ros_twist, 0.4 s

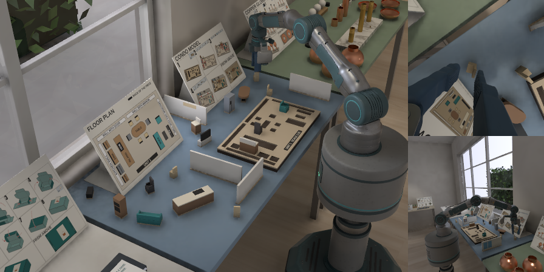R 542 -526 75, -1 0 -100, -43 90 1, 34. Base. Camera 128 1948 1463, 22 -78 -58, -97 -26 -1

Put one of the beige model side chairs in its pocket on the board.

twist: {linear: {x: 0.001, y: 0.004, z: -0.031}, angular: {x: -0.01, y: -0.02, z: 0.02}}
gripper: {position: 0.034}
cmd_vel: {linear: {x: 0.000, y: 0.000}, angular: {z: 0.000}}
